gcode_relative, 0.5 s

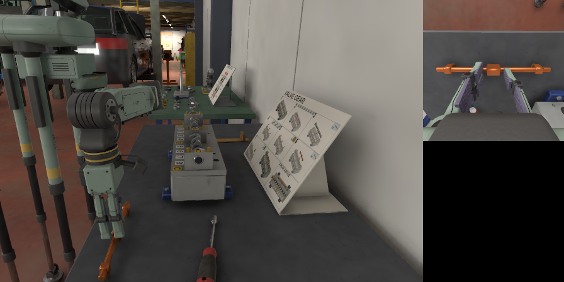R 451 -608 53, 6 0 -100, -1 100 0, 42. Base. Camera 612 -1132 418, 8 94 -33, 100 -8 2

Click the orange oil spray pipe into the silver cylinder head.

G91 G1 X1.8 Y-0.1 Z-0.2 A-0.2 B2.4 C0.0 S42.1
